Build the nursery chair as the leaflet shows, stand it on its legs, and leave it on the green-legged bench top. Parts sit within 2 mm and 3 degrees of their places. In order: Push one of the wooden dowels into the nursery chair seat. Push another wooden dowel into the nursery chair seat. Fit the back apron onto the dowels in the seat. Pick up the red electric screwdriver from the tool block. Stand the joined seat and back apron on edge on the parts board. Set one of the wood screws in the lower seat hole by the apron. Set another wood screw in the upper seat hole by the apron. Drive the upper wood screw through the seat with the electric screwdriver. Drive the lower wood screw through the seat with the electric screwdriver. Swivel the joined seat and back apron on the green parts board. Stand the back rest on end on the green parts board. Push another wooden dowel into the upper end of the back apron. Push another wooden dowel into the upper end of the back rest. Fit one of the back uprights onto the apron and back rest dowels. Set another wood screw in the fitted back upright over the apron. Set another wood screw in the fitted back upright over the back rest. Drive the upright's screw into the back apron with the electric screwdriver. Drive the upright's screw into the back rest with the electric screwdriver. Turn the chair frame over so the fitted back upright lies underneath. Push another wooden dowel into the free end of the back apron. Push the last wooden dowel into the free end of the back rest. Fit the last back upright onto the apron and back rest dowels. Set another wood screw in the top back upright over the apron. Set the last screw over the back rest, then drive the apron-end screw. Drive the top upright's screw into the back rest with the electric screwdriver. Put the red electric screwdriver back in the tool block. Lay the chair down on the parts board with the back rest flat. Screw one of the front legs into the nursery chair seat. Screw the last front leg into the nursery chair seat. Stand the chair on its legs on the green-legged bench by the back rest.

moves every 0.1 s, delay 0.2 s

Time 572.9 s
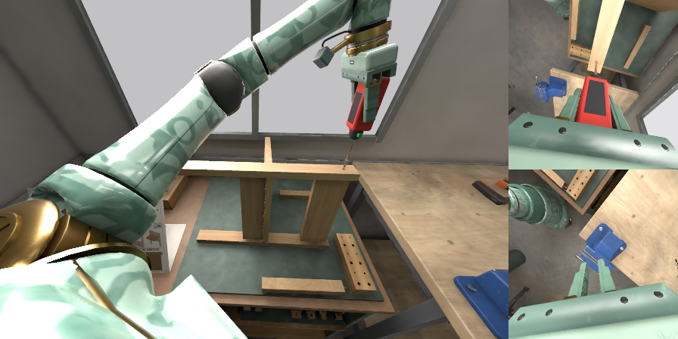C539 R639560278495600492561509579018e618515215 L561537345531595491502508600042e483521335 E538539

L501511499
hold
hold
L501511499
hold
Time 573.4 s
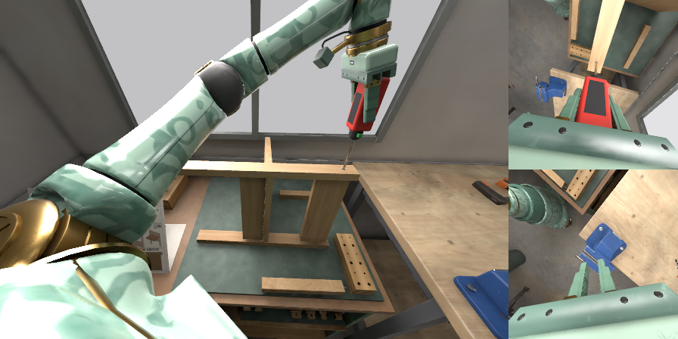C539 R639560278495600492561509579018e618515215 L561537345531595491502508600042e483521335 E538539

hold
hold
L501512499
L501513499
L501515499
